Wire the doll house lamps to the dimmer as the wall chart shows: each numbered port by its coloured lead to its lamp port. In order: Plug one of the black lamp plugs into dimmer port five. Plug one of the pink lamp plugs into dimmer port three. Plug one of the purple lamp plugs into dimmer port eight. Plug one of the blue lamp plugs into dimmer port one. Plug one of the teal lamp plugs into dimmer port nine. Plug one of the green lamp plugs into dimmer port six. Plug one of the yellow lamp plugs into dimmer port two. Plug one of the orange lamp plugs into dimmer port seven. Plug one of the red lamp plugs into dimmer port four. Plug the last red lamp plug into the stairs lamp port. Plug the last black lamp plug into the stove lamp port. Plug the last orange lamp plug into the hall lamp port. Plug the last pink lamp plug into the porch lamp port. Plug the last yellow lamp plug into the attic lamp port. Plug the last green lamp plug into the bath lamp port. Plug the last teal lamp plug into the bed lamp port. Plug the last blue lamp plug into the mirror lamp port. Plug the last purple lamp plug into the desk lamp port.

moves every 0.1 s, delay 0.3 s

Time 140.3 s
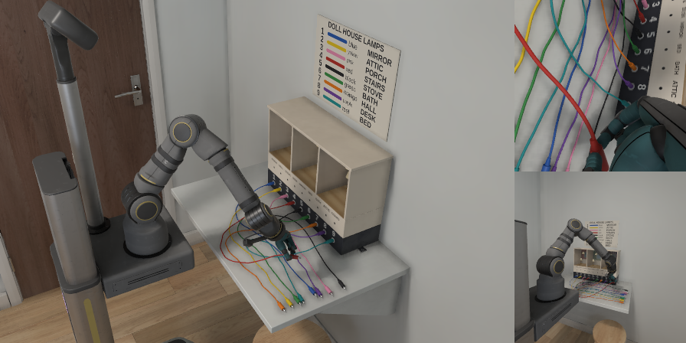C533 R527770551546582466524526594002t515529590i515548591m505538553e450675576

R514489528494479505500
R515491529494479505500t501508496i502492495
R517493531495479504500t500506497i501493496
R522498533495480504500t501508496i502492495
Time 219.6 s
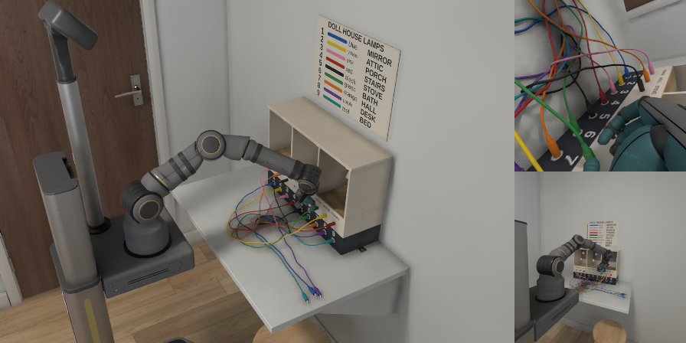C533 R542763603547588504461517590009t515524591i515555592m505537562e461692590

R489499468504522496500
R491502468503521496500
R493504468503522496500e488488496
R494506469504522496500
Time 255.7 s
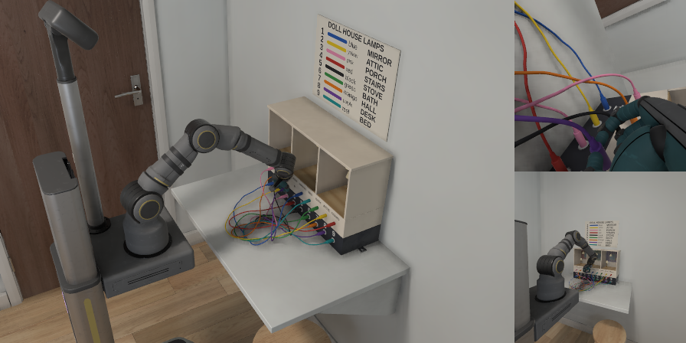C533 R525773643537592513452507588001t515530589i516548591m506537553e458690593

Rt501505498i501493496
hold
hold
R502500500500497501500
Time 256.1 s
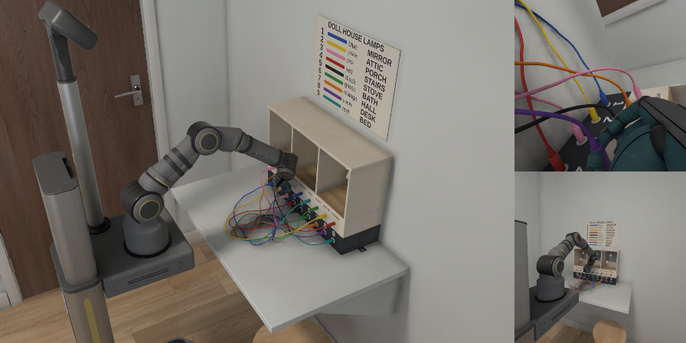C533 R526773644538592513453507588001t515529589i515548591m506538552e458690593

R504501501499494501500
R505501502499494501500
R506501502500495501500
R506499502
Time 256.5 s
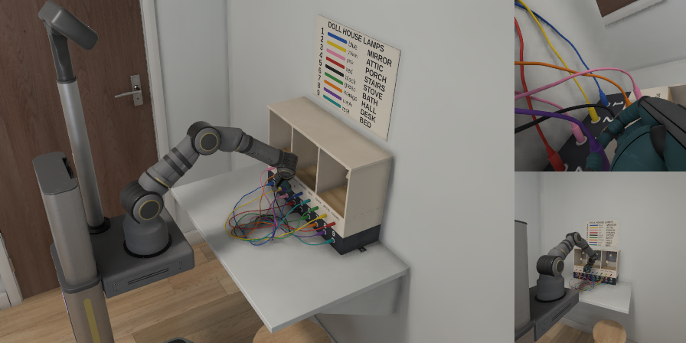C533 R526773644537592513451507587002t515528590i515548591m506538552e459691593

R506500503500499500500
R505499502
Rt501507497m500499501
Rt501509496i502492495
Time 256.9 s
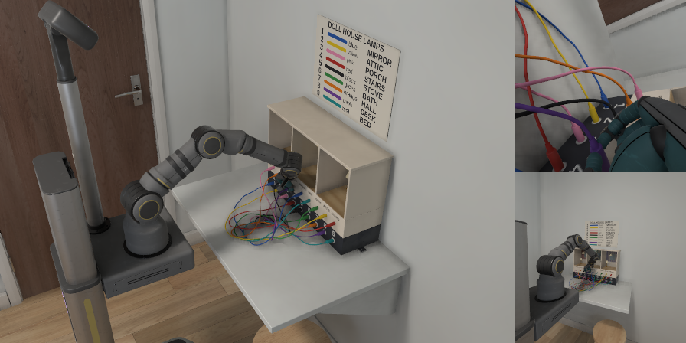C533 R528773645535592515446507584002t515528590i515548591m506538552e461695593

Rt500511495i502490494
Rt501512494i503488493
Rt501514493i502486491
R503500501t501515492i502485490
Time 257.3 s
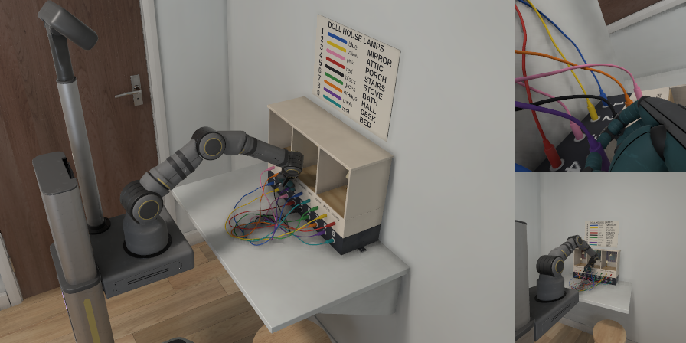C533 R529773645536592515446507584001t516529589i516548591m506538553e461695594

R506500502500499500500
R509499503
R510499504500499500500
R511499504
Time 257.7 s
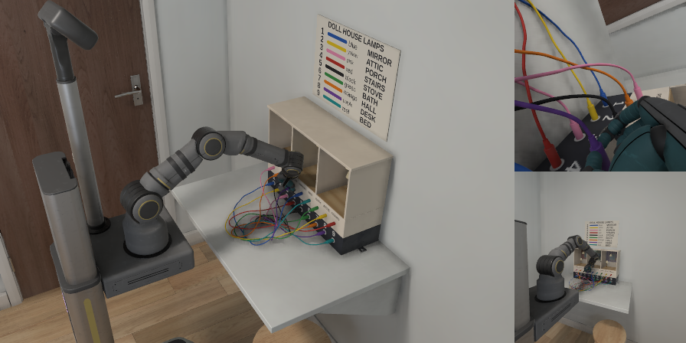C533 R529773645535592515446507584001t516529589i516548591m506537553e462696594

R511499504
R509500502
R509500501
R505500499
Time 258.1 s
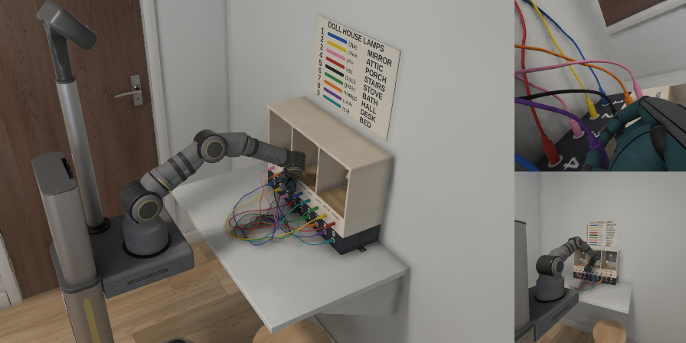C533 R531773646535592515445507583000t517530589i516548591m506537553e463699594

R499500497
R497500497
hold
hold
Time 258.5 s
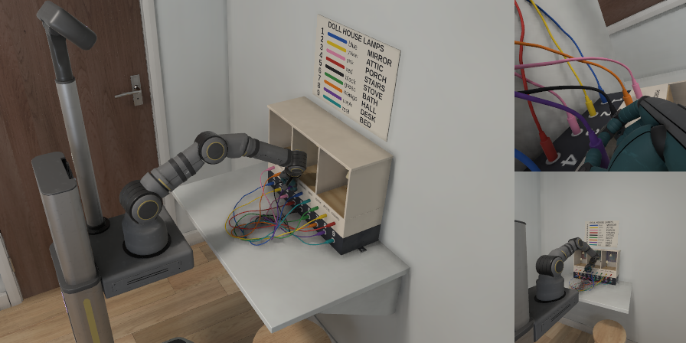C533 R531773646535592515445507583000t518530589i516548591m506537553e463698594

Rt500512494i502487492
Rt500508496i501491495m500501499
Rt500505498i501494497
Rt500502499i501497499m500500499
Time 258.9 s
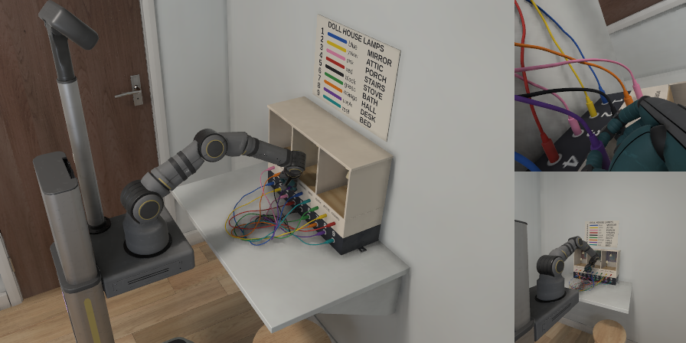C533 R530773646535592515445507583000t516530589i516548591m506537553e462697594

Rt501500500i500499500m500499501
Rt500499500i500500499
Rt500499500i500501499
Rt500498500i500502499
Rt500496501i500503500
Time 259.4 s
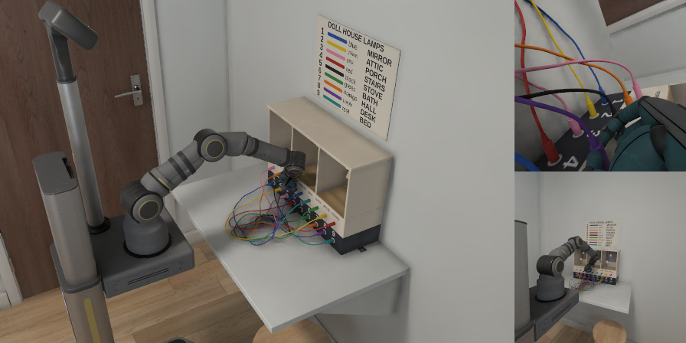C533 R530773646535592515445507583003t516528589i515550592m506537553e462697594

R500500499t500496501i500503500
Rt500498500
Rt499499500m500499504
Ri499501500m500499506
R495491497m500500507
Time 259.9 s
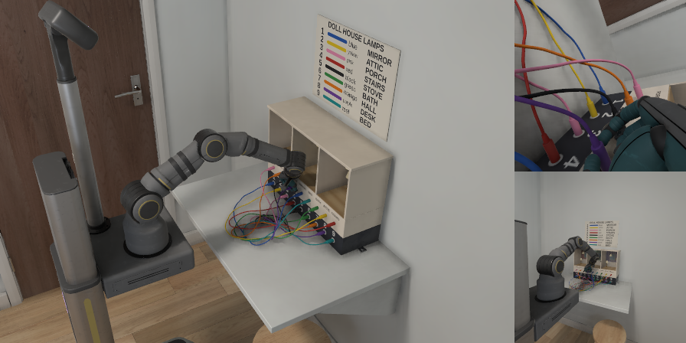C533 R530773645535592515445507583008t516525590i515553591m506537553e462697594

R489479494m500500505
R476469486m500500503
R463467479m500500502
R453467474
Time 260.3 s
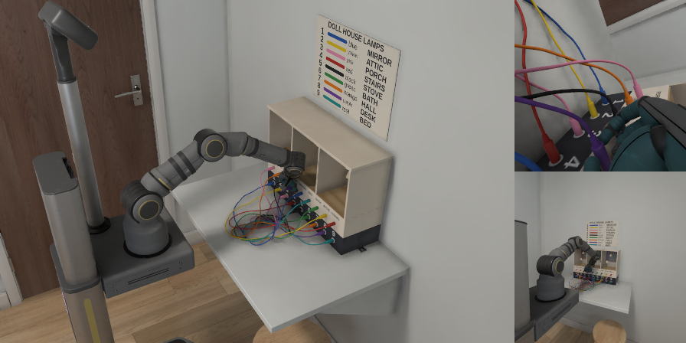C533 R529771645535592515445507583008t515524590i515554591m506536560e461694593

R449468471
R449467470
R450466469
R456468472
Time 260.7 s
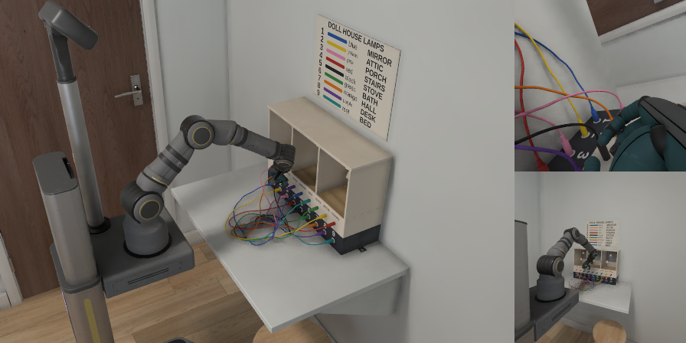C533 R516761638536592515445507583008t515524590i515554591m506536562e448677587

R464472476
R476481484
hold
hold
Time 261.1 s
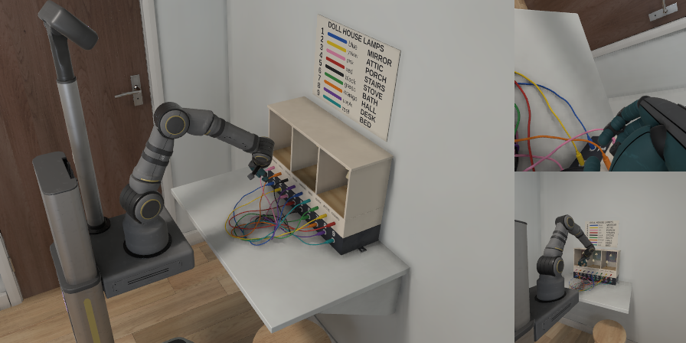C533 R500749628536592516445508583008t515524590i515554591m506536562e433666577

hold
hold
hold
hold
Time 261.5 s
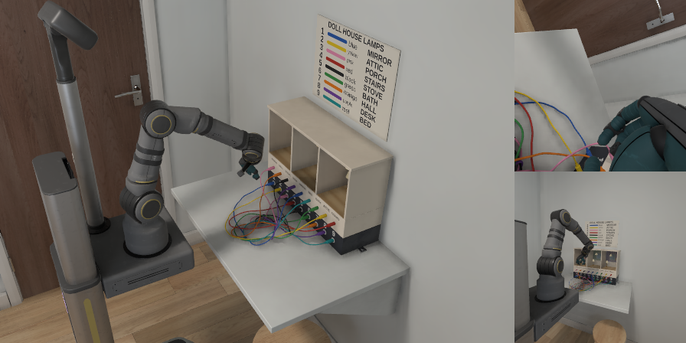C533 R495746625536592515445507583008t515524590i515554591m506536562e429665574

hold
hold
hold
hold
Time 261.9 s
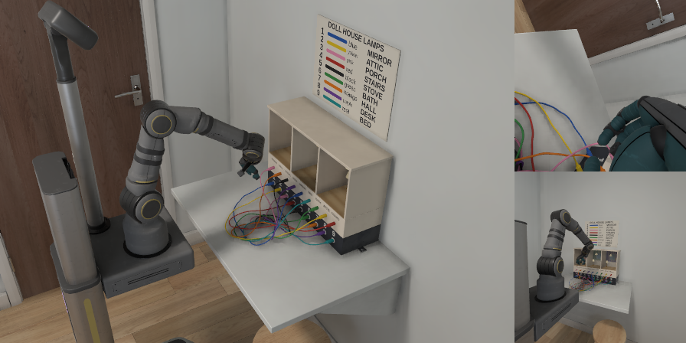C533 R495746625535592515445507583008t515524590i515554591m506536562e430665574

hold
hold
hold
hold
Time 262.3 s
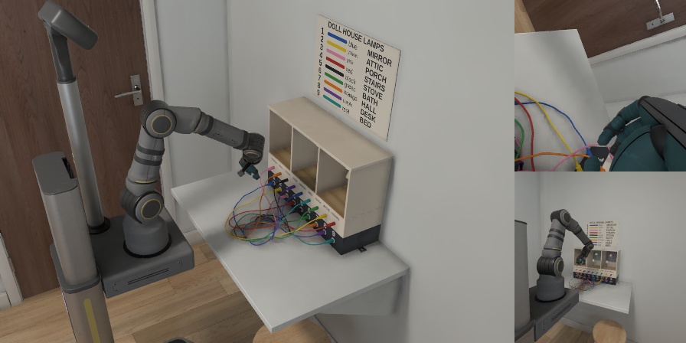C533 R495746625535592515445507583008t515524590i515554591m506536562e430665574

done
